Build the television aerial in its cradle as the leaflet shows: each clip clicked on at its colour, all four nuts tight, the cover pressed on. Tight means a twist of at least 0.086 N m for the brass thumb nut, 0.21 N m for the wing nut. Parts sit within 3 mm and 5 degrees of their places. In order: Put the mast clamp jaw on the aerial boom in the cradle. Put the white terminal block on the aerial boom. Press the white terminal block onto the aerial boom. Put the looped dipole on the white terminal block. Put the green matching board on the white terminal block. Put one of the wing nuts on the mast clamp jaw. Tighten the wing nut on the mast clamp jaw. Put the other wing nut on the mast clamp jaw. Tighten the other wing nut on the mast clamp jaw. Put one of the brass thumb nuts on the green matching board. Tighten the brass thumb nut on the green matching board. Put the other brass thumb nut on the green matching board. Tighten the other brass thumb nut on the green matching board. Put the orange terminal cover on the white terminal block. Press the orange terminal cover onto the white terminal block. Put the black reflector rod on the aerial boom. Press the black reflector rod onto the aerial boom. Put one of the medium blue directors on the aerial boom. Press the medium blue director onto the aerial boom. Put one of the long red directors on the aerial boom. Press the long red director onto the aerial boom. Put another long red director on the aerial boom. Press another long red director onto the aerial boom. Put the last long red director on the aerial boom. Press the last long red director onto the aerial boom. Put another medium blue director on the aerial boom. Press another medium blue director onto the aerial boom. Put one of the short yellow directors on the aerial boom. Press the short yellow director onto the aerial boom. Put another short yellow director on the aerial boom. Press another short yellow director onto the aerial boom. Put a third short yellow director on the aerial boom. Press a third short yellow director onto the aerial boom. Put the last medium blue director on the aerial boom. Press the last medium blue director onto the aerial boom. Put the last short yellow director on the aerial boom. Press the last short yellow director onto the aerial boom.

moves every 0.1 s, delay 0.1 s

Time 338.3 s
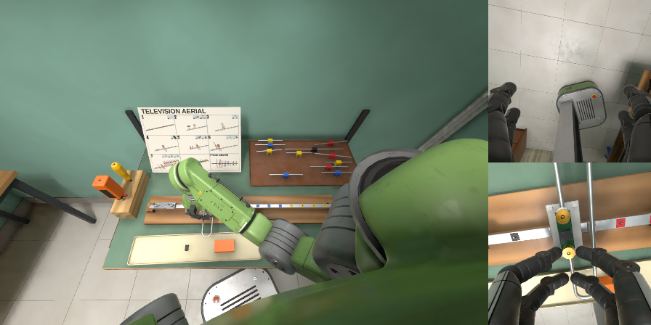C556 R465675312501600494599500513017t518483646i518516646m482509644r482490644e528625274 L383661170500600500484500599126t518574647i518426647m482426647r482574647e442625212 E475555

R508499502500443500500m500507502r500494502
R506499502500464500500m500506502r500494502
R503500501500486500500m500505501
Rm500503501r500497501
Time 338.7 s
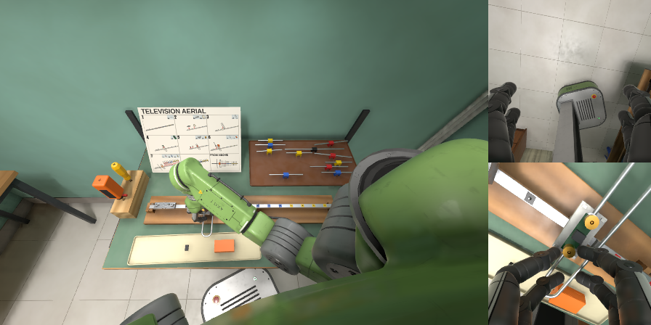C556 R467675313504600495578500563020t518482647i518518646m482516646r482484646e528621273 L383661170500600500484500599126t518574647i518426647m482426647r482574647e442625212 E475555

R501499500t501500500
Rt501503500i500498501m500498501r500501501
Rt500505500i500496500m500495500r500504500
Rt500505500i500496500r500505500
Rt500503499i500496499m500496499r500504499
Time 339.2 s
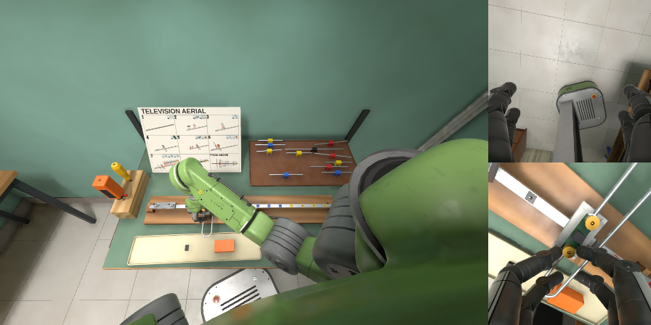C556 R467675313504600495578500563014t518485647i518515647m482514647r482486647e528621273 L383661170500600500484500599126t518574647i518426647m482426647r482574647e442625212 E475555

Rt500505498i500492497m500492497r500508497
Rt500508496i500487495m500488495r500511495
R501500500500505500500t500508496
R498499498500525500500t500509496i500488495m500493497r500507497
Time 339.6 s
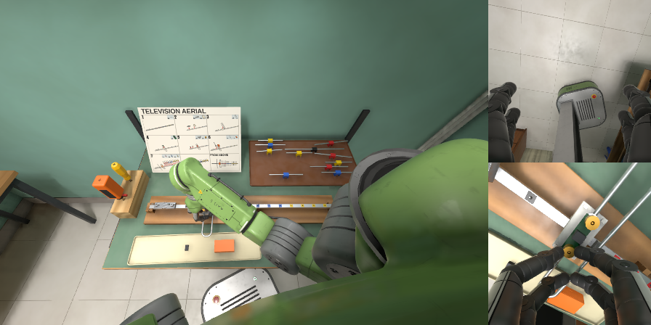C556 R467675313504600495580500561010t518486646i518513646m482506644r482493643e528622273 L383661170500600500484500599126t518574647i518426647m482426647r482574647e442625212 E475555

R495499497500547500500t500509497
R493499498500558500500
R493499499500560500500
R493500501500560501500
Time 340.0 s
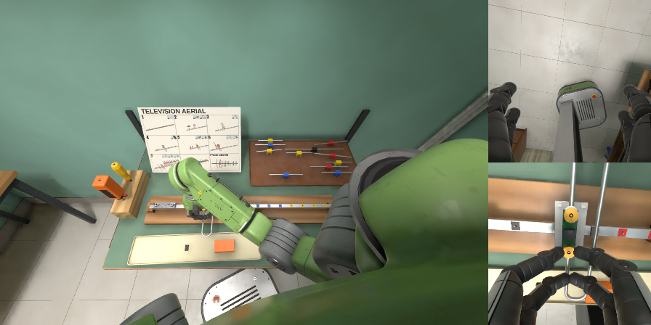C556 R464675312500600493599499489010t518486646i518513646m482506644r482494643e527626274 L383661170500600500484500599126t518574647i518426647m482426647r482574647e442625212 E475555

R494500502500557501500
R497499502500536500500
R500499501500514500500t500508497i500489496m500496498r500504499
Ri500490497
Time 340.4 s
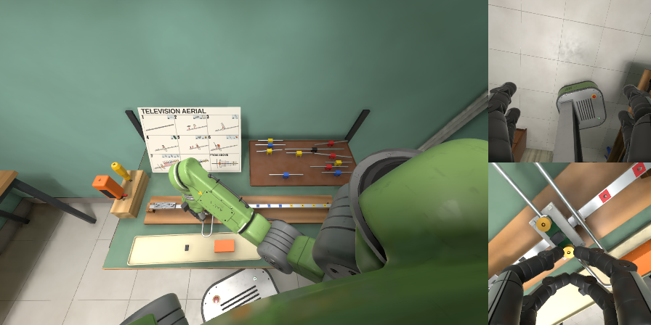C556 R461675312496600495579500439010t518486646i518513646m482506644r482493643e527630274 L383661170500600500484500599126t518574647i518426647m482426647r482574647e442625212 E475555

Rm500496499
Rt500506498i500493497m500497499r500503499
R502500499500499500500t500502500i500497499m500499500r500501500
R502500499500495500500t500499500i500501500m500500499r500499500
R505500498500475500500m500501500r500499500
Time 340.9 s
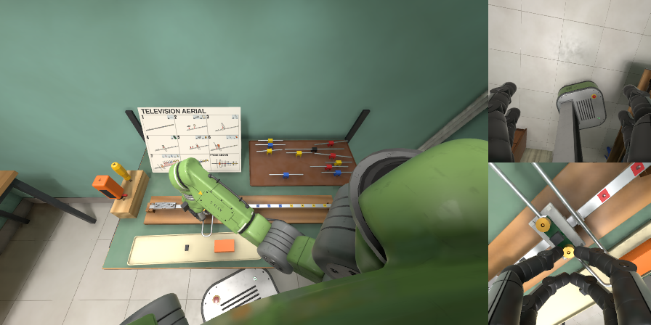C556 R462675312496600495581500442012t518485647i518513646m482507644r482493644e527629274 L383661170500600500484500599126t518574647i518426647m482426647r482574647e442625212 E475555

R507500498500454500500t500498500i500502500m500502500r500498500
R509499498500443500500t500498500i500503500m500503500r500497500
R510499499500440500500t500497500m500503500r500497500
R510500501500439500500m500504500r500496500
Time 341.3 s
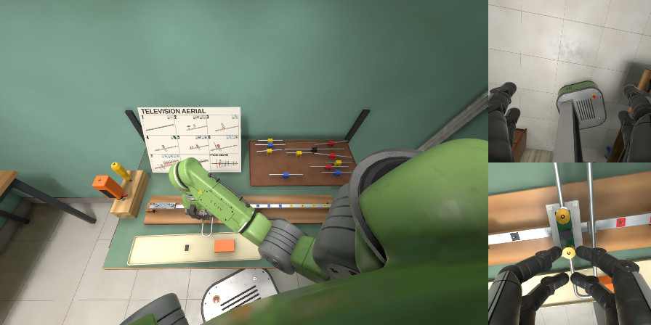C556 R465675312501600493599500513017t518483647i518516647m482509644r482490644e527625274 L383661170500600500484500599126t518574647i518426647m482426647r482574647e442625212 E475555

R508500503500443500500t500499500i500501500m500506502r500495502
R505499502500464500500i500501500m500506502r500494502
R503499500500487500500i500501500m500506502r500495502
Ri500501500
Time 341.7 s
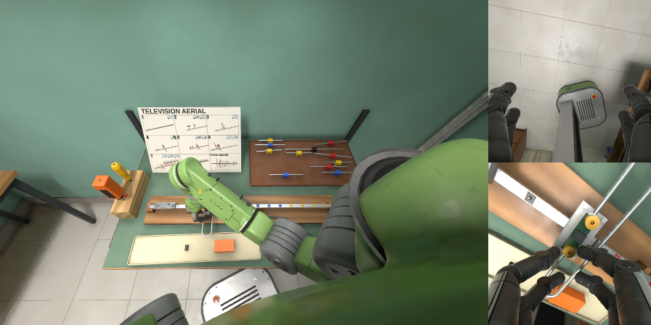C556 R467675312504600495578500563020t518482647i518517647m482515646r482484646e528622273 L383661170500600500484500599126t518574647i518426647m482426647r482574647e442625212 E475555

Rr500498501
Rt500504499i500497500m500498500r500502500
R501500501t500506499i500495500m500496500r500504500
Rt500505500
R501500500t500501499i500498499m500499499r500502499
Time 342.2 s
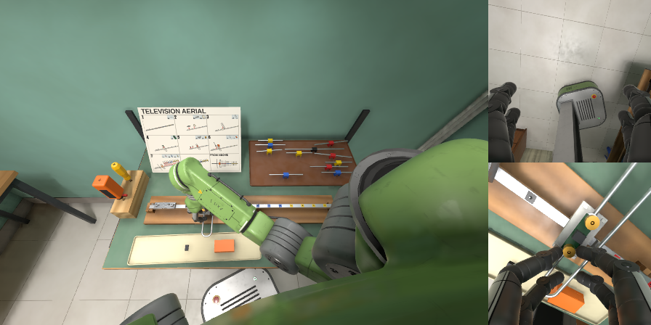C556 R467675313504600495578500562014t518485647i518515647m482514646r482486646e528622274 L383661170500600500484500599126t518574647i518426647m482426647r482574647e442625212 E475555

Rt500504498i500494497m500495498r500506497
Rt500508496i500489495m500491496r500510495
R501500500500504500500i500488495m500490496r500510496e501497499 Le500501500
R498499499501525500500t500508497
R495499497501547500500i500488496
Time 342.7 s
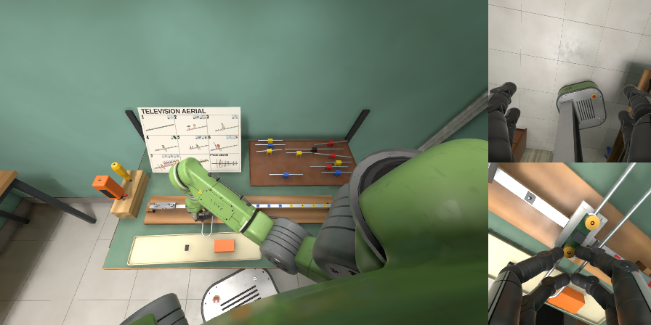C556 R467675312504600495582500557011t518486646i518513646m482507643r482494643e528622273 L383661170500600500484500599126t518574647i518426647m482426647r482574647e442626212 E475555

R493500498500558501500t500508497r500504499
R493500499500560501500t500508497m500495499
R493499501500560501500
R494500503500556500500
